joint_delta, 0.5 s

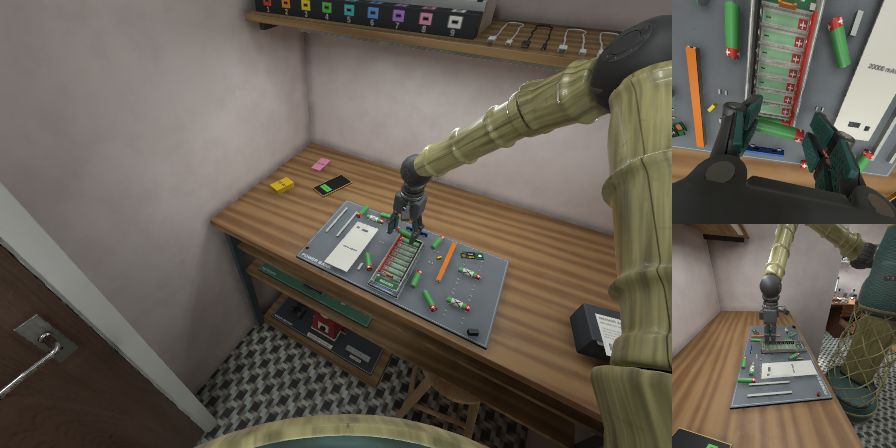R joints 116 25 24 89 -52 -42 -107, 818 -271 95, 0 0 -100, 66 75 0, 64. Torso joints 794. Base. Camera 132 -7 797, 72 -5 -69, -7 -100 0

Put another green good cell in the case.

R488515496515474518447489 B500500500
